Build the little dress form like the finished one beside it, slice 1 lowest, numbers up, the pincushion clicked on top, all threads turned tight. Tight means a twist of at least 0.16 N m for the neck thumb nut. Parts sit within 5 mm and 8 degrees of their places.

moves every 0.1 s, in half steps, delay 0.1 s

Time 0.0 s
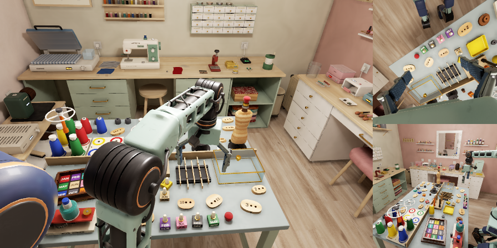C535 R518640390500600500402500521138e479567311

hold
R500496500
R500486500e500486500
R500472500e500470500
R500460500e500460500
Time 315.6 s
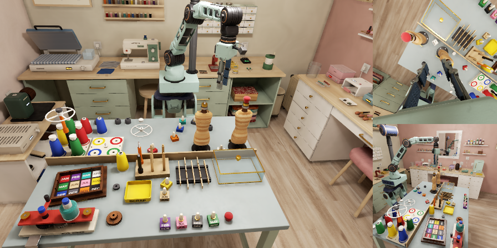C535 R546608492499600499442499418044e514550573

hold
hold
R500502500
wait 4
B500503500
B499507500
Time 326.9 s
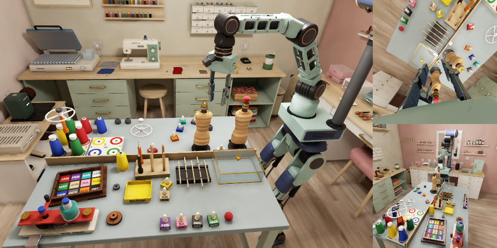C535 R535609454499600501418499558044e617550486

B503516500
B502511500
B501507500
hold
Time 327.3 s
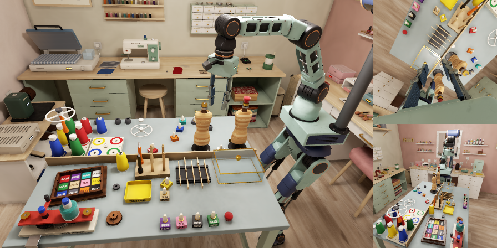C535 R535609447499600501418499558044e617550479

hold
hold
hold
hold
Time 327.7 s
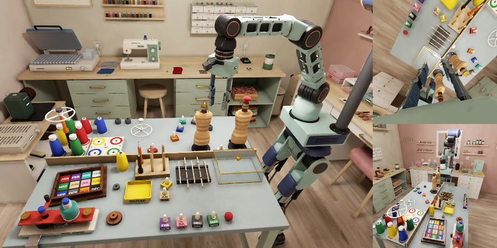C535 R535609446499600500418499558044e617550478

R502518485500498500500
R506540468500494500500
R510562450500490500500
R511572441500490500500
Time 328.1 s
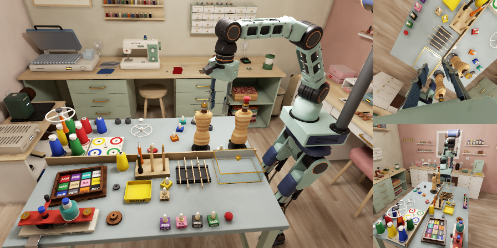C535 R535613443499600500417499556044e617551477

R513578437500488500500
R512582435500488500500
R511578436500490500500
R512578439500490500500
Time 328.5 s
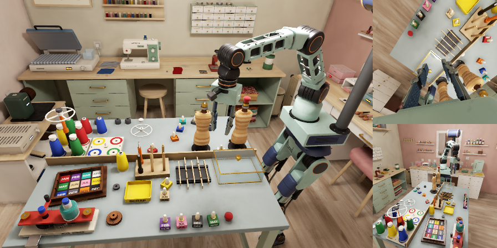C535 R538630429499600501412499548044e616554470

R511580436499488502500
R511578436499488502500
R513578437497488501500
R511578436497488501500
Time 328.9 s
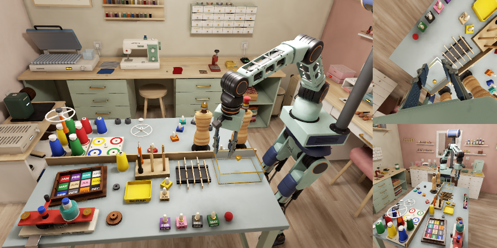C535 R541647416499600501409499541044e613561462

R511578436500488500500
R510578438500490500500
R511578436499490502500
R513578437499488502500
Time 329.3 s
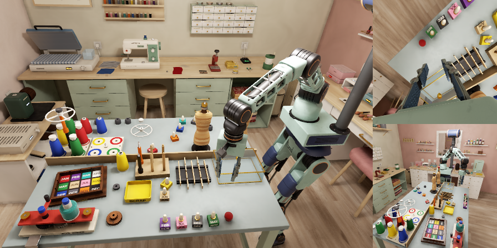C535 R543665401500600501405499532044e610572453

R513576437499488502500
R511574441498490499500
R508560453498492499500
R506542468499494502500
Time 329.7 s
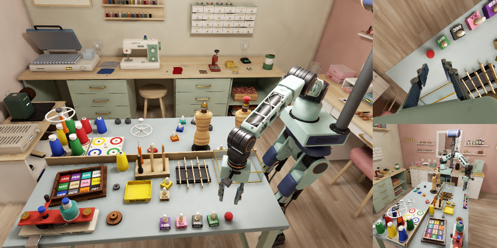C535 R546682388500600501403499524044e608586444

R503520483
hold
hold
hold
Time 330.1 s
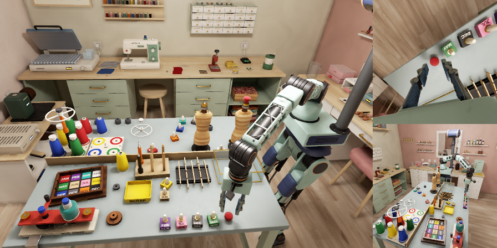C535 R547688383499600501402499521044e608592442

hold
R500518500
R502536501
R502544501
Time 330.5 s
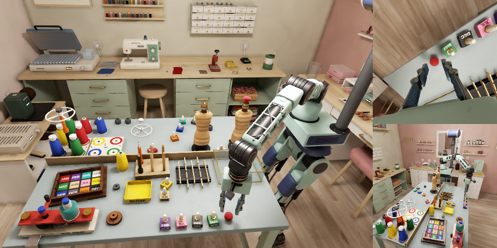C535 R547689383499600500402499521044e608592442

R502540501
R500532500
R500520500
R500510500
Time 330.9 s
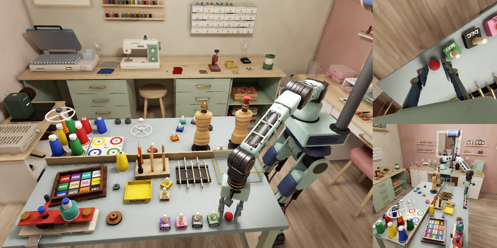C535 R547697383499600501402499521044e607596441

hold
hold
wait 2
R500500500500498500483
hold
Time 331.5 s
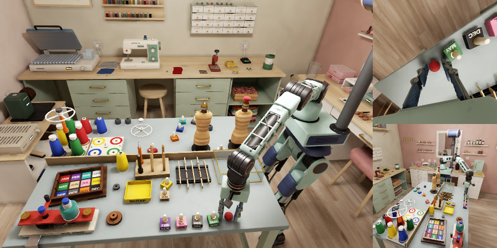C535 R547699383499600500402499521044e607597441

hold
hold
hold
hold
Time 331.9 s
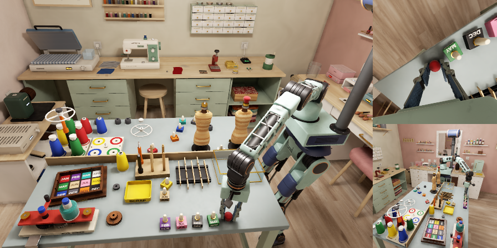C535 R547699383499600500402499521032e607597441

R500494500498500499493
R500472504498500499504
R497448512500500500500
R492434540500498500500
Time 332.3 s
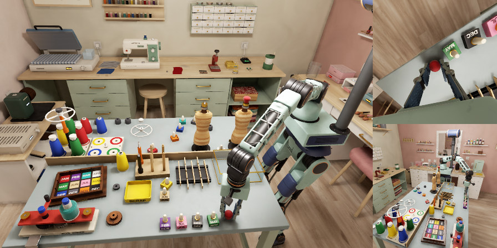C535 R547695384499600500402499521031e607594441

R488432568501494498500
R484432587501494498500
R483436588501494498500
R484438587503492499500
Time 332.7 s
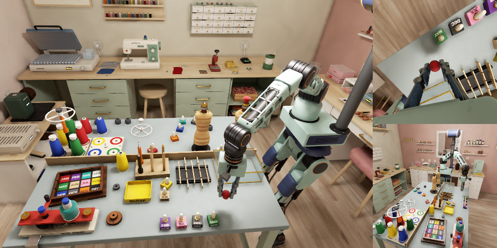C535 R544680399499600499401499517031e608579449

R484440587503492499500
R484440587503494499500
R481440587501494498500
R482438590500492500500e505454560
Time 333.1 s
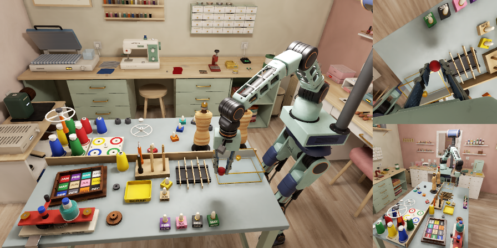C535 R540667418499600500401499512031e610565461

R483438588500492500500
R484438587501494498500
R481438587503494499500
R482442585503494499500
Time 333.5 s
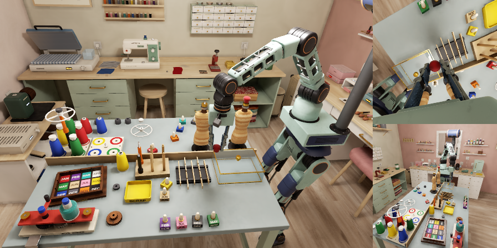C535 R537653438499600500400499506031e612556473

R484440587501494498500
R484438587500492500500
R482438585500492500500
R482440585500494500500
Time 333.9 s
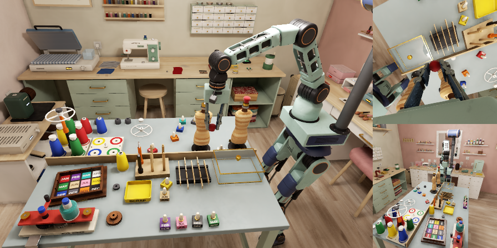C535 R533639457499600500400499501031e615550483

R482440585503494499500
R483438588503494499500
R484442587500494500500
R485448580500494500500
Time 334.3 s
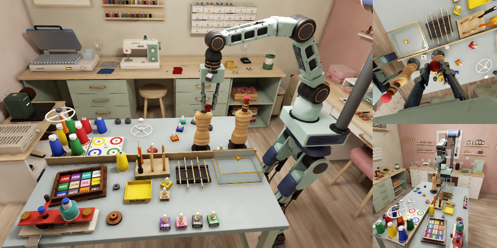C535 R529626476499600500400499496031e616547491

R487456570500494500500
R490486546
R495514523503498499500
R497518505
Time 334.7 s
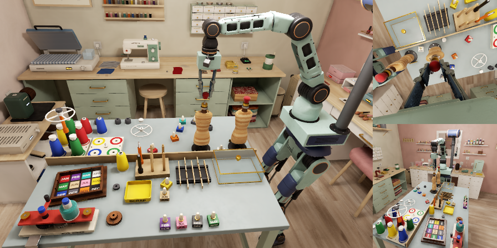C535 R527620489499600500400499493031e615547496

hold
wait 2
R500500500
hold
R502508501
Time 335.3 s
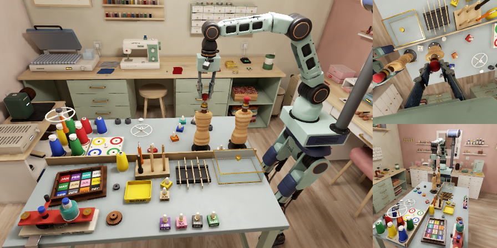C535 R527621489499600501400500492031e615547496

R503516499498500499500
R501518498
R498516499
hold
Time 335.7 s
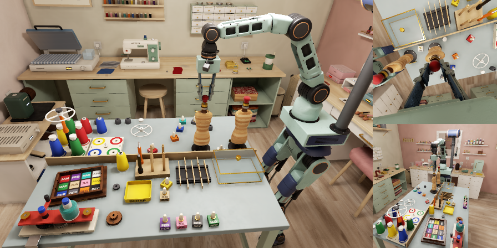C535 R527624489500600500400500492031e614547496

R500502500
hold
hold
hold
R500508500
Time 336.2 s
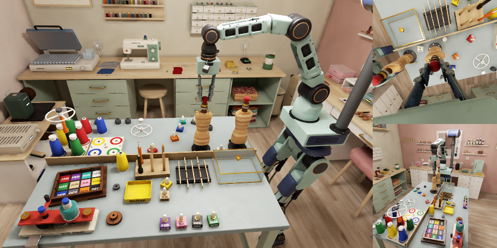C535 R527625489500600500400500492031e614547496

R500516500
R500520500
R500528500500500500500
hold
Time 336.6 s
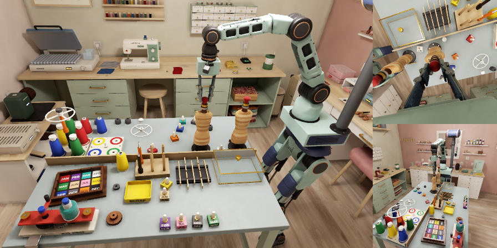C535 R527626489499600500400499492031e614547496

hold
R500520500
R500512500
R500504500
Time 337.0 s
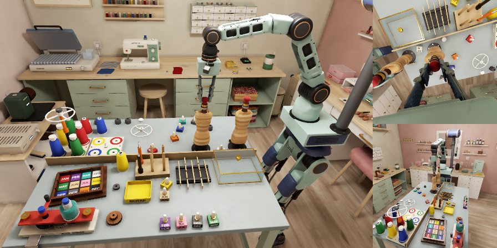C535 R527626489498600500400498492031e615547496

R500498500
R500496500
hold
hold
R500496500499500497539
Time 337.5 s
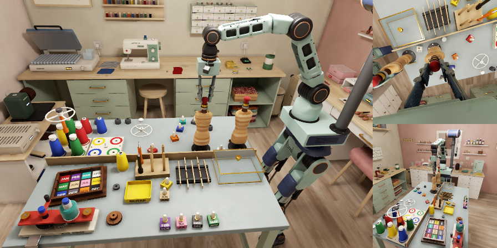C535 R527626489498600500400498492031e615547496

hold
hold
hold
hold
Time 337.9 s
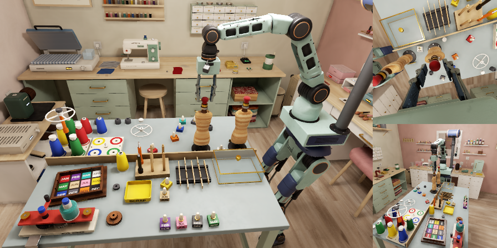C535 R527625489499600500400499492057e615547496

hold
hold
hold
R500490500
R500470500
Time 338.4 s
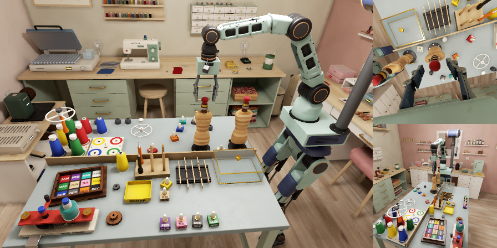C535 R527625489500600500400500492070e615547496

R511452502
R530442505
R552446507
R573462508
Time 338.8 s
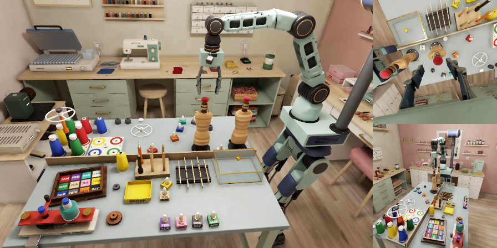C535 R531615490499600500400499492070e618545497

R584476510
R581482510
R570486508
R552488507
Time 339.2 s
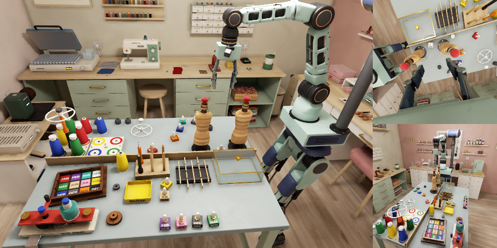C535 R548609492499600500400499492070e635537500

R531494503
R512498500
hold
hold
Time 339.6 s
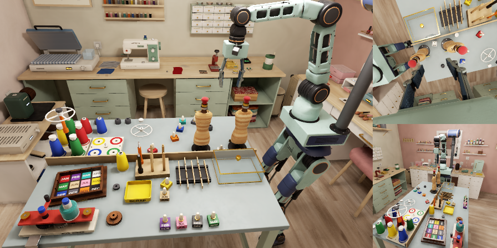C535 R554608493499600500400499492070e643535502

hold
hold
hold
hold
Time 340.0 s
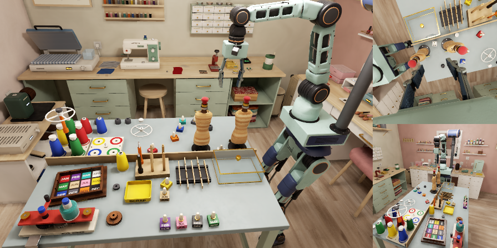C535 R554608492500600500400500492070e642535502

hold
hold
hold
hold
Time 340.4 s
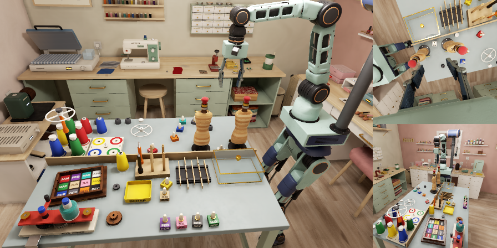C535 R554608492500600500400500492070e642535501

done
